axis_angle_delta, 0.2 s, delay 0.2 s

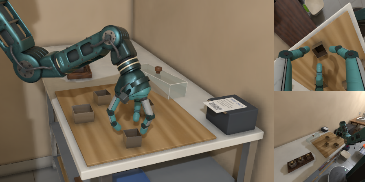R 131 -485 75, 0 0 -100, 35 94 0, 64, tips 0 -40 152, 35 20 153, -35 20 152. Camera -629 -808 541, 85 35 -40, 39 -92 2

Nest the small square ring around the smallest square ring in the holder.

position: 0.0 0.2 -2.3; rotation: 0.12 0.72 -0.68 0.7; gripper: 6.4; thumb: 0.0 0.0 0.0; index: 0.0 0.0 0.0; middle: -0.1 0.0 0.0
